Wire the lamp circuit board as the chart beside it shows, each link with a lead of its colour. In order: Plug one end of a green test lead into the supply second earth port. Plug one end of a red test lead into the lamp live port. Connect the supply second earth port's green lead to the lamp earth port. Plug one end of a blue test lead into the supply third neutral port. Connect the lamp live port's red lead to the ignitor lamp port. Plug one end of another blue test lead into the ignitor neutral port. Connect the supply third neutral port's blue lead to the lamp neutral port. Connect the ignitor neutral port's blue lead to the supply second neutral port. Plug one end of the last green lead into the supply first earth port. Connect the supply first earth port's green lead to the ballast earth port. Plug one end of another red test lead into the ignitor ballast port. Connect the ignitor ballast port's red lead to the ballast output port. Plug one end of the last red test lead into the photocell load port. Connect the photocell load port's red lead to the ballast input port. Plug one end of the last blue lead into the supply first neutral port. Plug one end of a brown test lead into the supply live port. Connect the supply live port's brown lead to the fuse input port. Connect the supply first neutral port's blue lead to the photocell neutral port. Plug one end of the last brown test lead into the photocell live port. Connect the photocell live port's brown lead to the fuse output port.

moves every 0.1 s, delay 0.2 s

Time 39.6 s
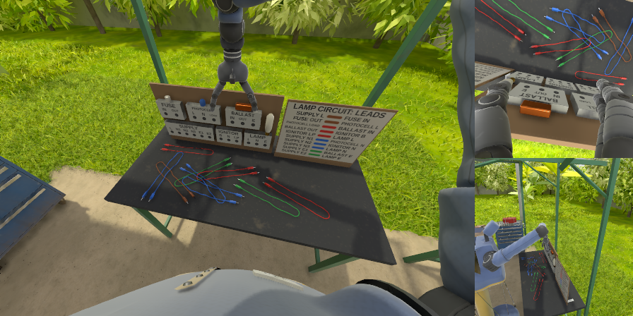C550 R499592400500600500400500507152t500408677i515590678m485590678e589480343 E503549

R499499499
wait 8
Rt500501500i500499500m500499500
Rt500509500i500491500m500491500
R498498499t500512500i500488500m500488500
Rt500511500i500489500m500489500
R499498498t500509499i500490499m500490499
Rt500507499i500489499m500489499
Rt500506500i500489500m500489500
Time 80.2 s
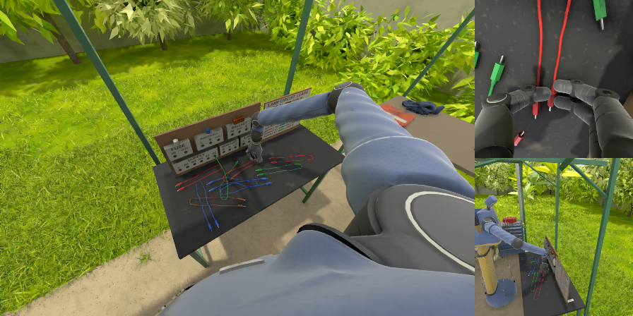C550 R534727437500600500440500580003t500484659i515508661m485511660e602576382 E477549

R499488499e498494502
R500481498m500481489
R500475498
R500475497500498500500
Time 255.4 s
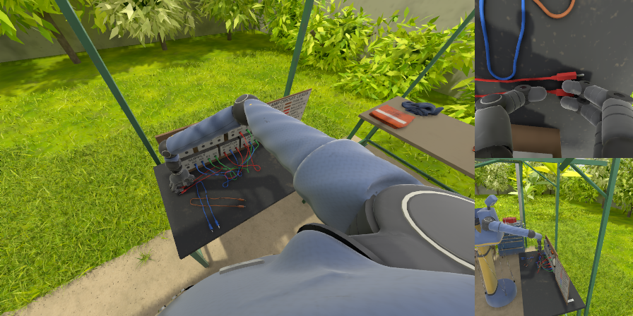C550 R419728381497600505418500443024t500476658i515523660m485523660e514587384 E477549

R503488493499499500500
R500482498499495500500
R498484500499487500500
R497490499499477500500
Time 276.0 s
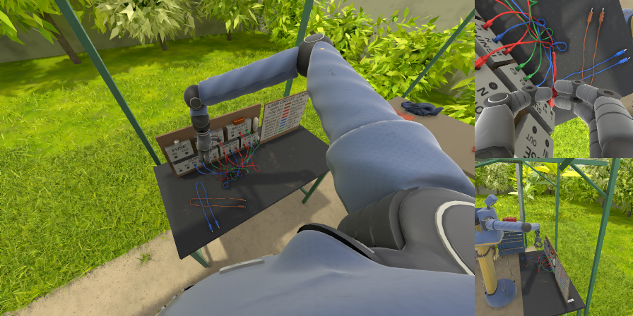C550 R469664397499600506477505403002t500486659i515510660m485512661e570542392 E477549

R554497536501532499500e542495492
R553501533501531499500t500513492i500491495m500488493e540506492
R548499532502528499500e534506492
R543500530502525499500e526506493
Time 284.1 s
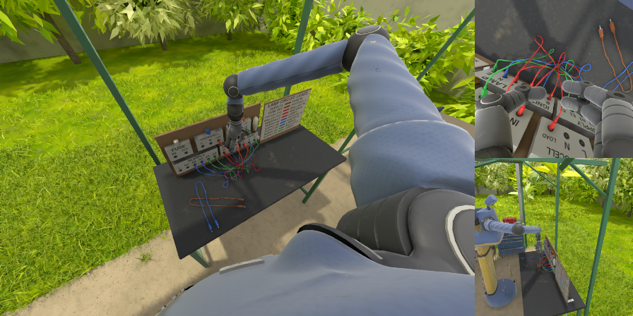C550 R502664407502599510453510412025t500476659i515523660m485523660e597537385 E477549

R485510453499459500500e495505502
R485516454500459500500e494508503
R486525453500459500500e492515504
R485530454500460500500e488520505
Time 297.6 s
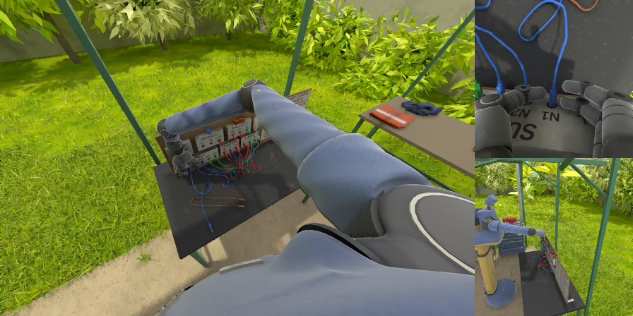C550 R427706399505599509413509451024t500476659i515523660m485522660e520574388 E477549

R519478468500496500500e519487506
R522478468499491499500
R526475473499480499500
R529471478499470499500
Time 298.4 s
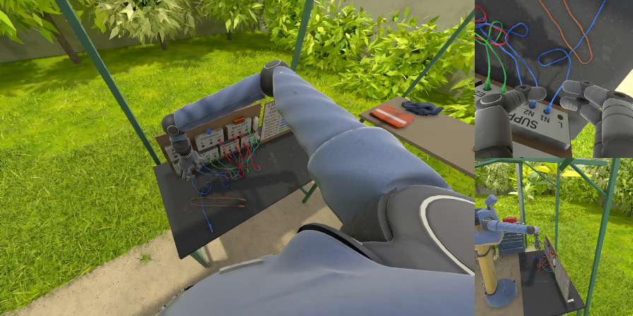C550 R445685381501599510445509417024t500476659i515523660m485522660e542557393 E477549

R528471490500460498500
R528471490500461499500
R528475490500460499500e539479498
R528482490500460499500e535482496
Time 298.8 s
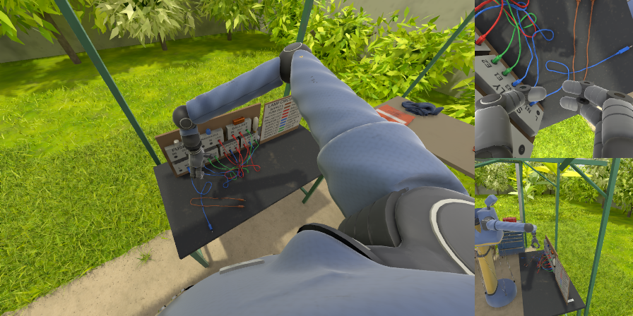C550 R456674377496599510501510401024t500476659i515523660m485522660e557546393 E477549

R526494490500460499500e533491496
R527506490500460499500e532500496
R526517491500461499500
R527527491500460499500
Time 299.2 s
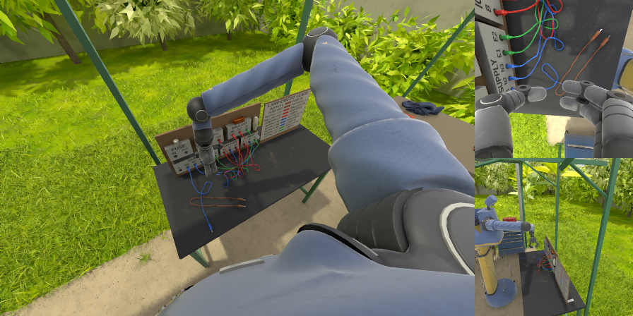C550 R467668373492599507555510417024t500476659i515523660m485522660e570540392 E477549

R527532490500460500500
R527533490501460500500e526517497
R526532491501460500500e523515496
R526532491501460500500
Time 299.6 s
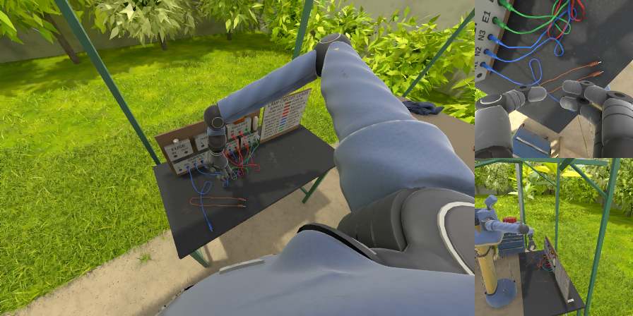C550 R479680370490600502591510460024t500476659i515523660m485522660e581546390 E477549

R527535490500460500500e520518496
R526531491501460501500
R526533490501460501500
R527533490501460500500
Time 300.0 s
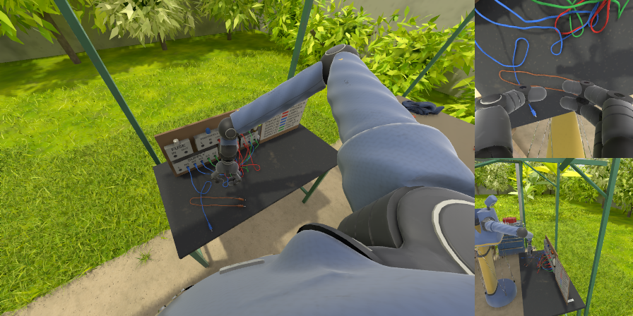C550 R489694366491600497598510517024t500476659i515523660m485522660e587553389 E477549

R525531491501462500500e519526494
R522528492500464501500e527539489
R521526492500468501500e523533490
R517521493501474500500e512518495
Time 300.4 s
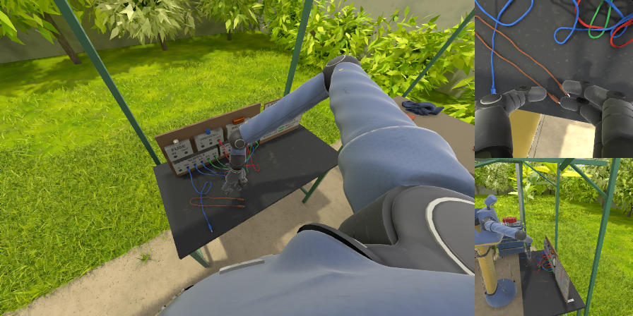C550 R500709362493600493574510566024t500476659i515523660m485522660e595564386 E477549

R513516494501480500500e504508498
R509511495500485500500e503503499
R505507497500490500500
R503503498500494500500
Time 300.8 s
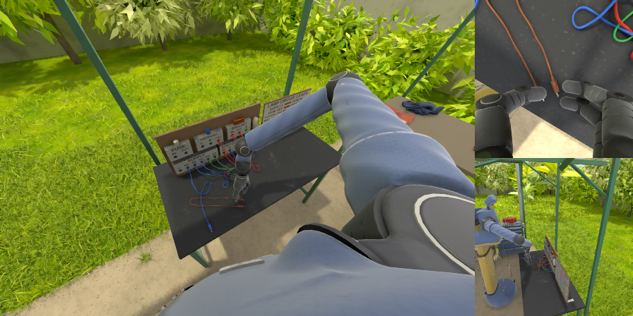C550 R507717360495599491546510588024t500476659i515523660m485522660e597569385 E477549

hold
hold
hold
hold
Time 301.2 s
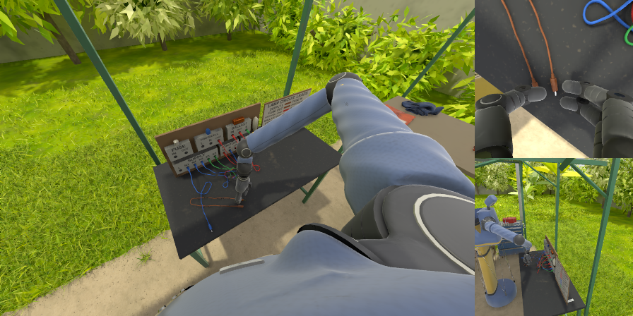C550 R509719360496599490539511591024t500476659i515523660m485522660e597569385 E477549

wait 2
R498503499501499500500
R496507499502497499500
R493512499503496499500
R492513499504496499500
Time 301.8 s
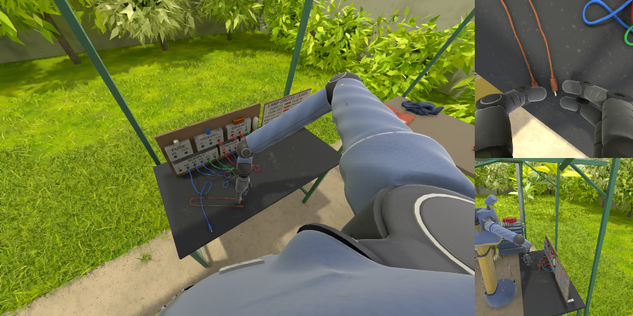C550 R508720360496599491539510592024t500476659i515523660m485522660e595570385 E477549

R494514498503496499500
R497512499
R498511500501499500500
R499508501501500500500
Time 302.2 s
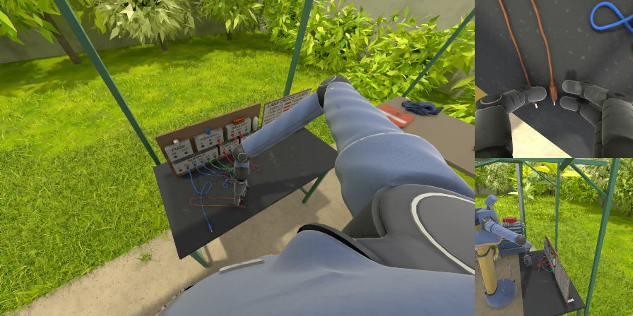C550 R506726360498600494533506594024t500476659i515523660m485522660e590574386 E477549

R500504500
R500501499
Rm500501501
Ri500500501
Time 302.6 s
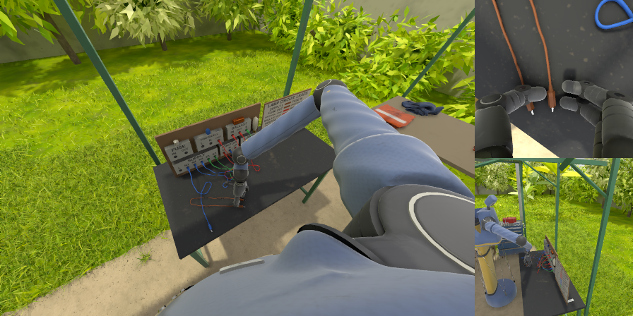C550 R506729360498600495533505594024t500476659i515523659m485521659e589576387 E477549

Rt500504500i500497501m500497501
R500498498t500505500i500496501m500496501
R500497498i500495501m500496501
Rt500504500i500495500m500495500
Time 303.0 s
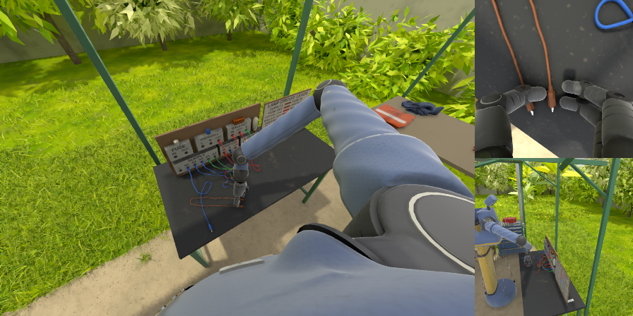C550 R506729361498600495533505594021t500478659i515521660m485521660e589576387 E477549

Rt500503500i500495500m500495500
Rt500503500i500494500m500495500
Rt500503500i500495500m500495500
Rt500499500i500495500m500499500
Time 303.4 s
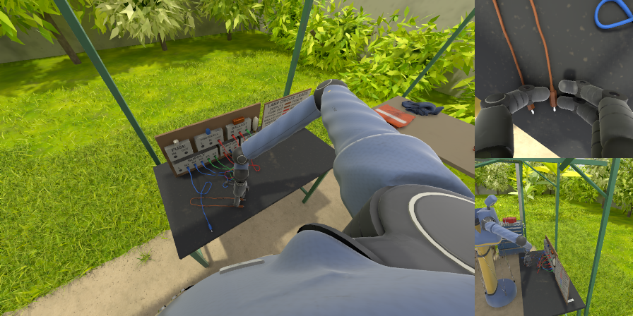C550 R506729360498600495533505594011t500482659i515516660m485515660e589575386 E477549

Ri500494500
Rt500500499i500499499m500499499
Rt500504498i500499498m500496498
R499498499t500505498i500499498
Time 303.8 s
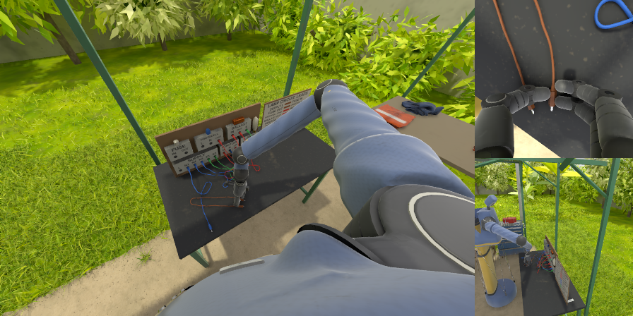C550 R506729360498600495533505594007t500482659i515509661m485513660e589575386 E477549

R499493498501500499500i500499499
R499486498503501499500
R499477498504505499500t500503499i500498499m500497499
R499471499503511498500i500497499e502484502
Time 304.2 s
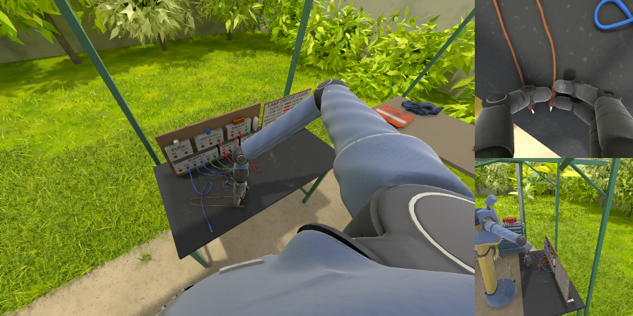C550 R506727360499600496533504594004t500484658i515510659m485511660e589574387 E477549

R495469499501520499500t500504498m500496499e501485501
R490470500500528499500t500505497i500496498m500495498e500489501
R483470502499534499500t500506497e496491502
R475468503499537500500i500495498m500495498e491488504
